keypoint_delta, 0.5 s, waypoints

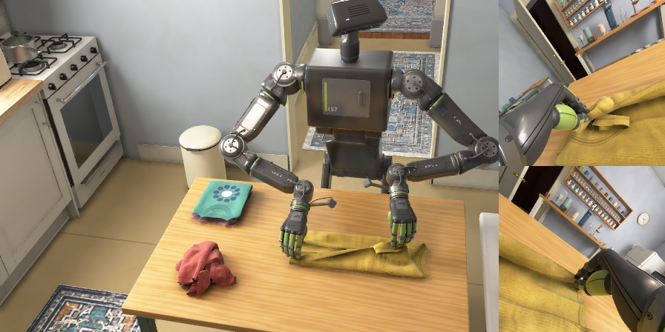R 34 1321 1401, -16 85 -51, -24 -53 -81, 0, tips 16 40 125, 22 53 126, 3 48 126, -13 47 121, -28 49 109. L 345 1288 1394, -13 90 -41, -4 40 91, 0, tips 14 -41 125, 22 -51 126, 4 -51 126, -13 -47 121, -28 -49 109. Base. Camera 1352, -5 56 82, 100 9 0

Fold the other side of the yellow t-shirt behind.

R506513518493489480494485482t502533484i497481492m502491495r500500500l500501500 L507529525495493484499491485t505467484i497519491m501509495r500500500l500500500 B500500500
